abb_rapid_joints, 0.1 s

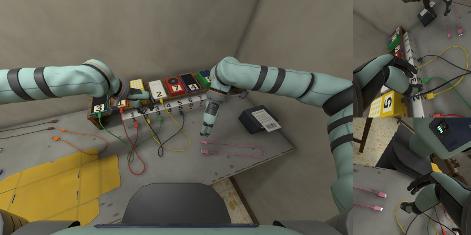R joints 80 56 -70 109 156 -100 -55, 352 -115 148, 0 0 -100, -88 47 0, 30, tips 13 18 104, 20 61 105, 6 60 106. L joints 83 74 -72 127 96 -57 37, 423 121 175, 0 0 -100, -58 82 0, 26, tips 13 -21 105, 20 -59 105, 5 -59 105. Torso joints 267. Base. Head 0 48. Camera 123 0 535, 59 0 -81, 0 -100 0
T_ROB_R: MoveAbsJ [80.1,56.2,-69.8,109.0,155.5,-100.4,-54.5], vmax, fine, tool0;
T_ROB_R: g_MoveTo 29.8;
T_ROB_R: Set_thumb [12.9,18.3,104.3];
T_ROB_R: Set_index [20.2,60.9,105.2];
T_ROB_R: Set_middle [5.6,60.5,105.6];
T_ROB_L: MoveAbsJ [82.5,73.9,-72.3,126.8,96.2,-56.6,36.5], vmax, fine, tool0;
T_ROB_L: g_MoveTo 25.5;
T_ROB_L: Set_thumb [12.9,-20.5,104.5];
T_ROB_L: Set_index [19.8,-58.7,105.5];
T_ROB_L: Set_middle [5.0,-58.7,105.3];
Set_torso [266.8];
Set_base [0.0,0.0,0.0];
Set_head [-0.1,48.1];

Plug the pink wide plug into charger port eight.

T_ROB_R: MoveAbsJ [79.3,54.2,-71.1,110.2,155.5,-104.3,-58.1], vmax, fine, tool0;
T_ROB_R: Set_thumb [13.6,19.1,104.2];
T_ROB_R: Set_middle [4.8,60.0,105.6];
T_ROB_L: MoveAbsJ [83.8,72.6,-74.7,127.4,91.3,-56.5,43.6], vmax, fine, tool0;
T_ROB_L: g_MoveTo 25.9;
T_ROB_L: Set_thumb [13.0,-20.2,104.6];
T_ROB_L: Set_index [19.7,-58.6,105.8];
T_ROB_L: Set_middle [5.0,-58.9,105.8];
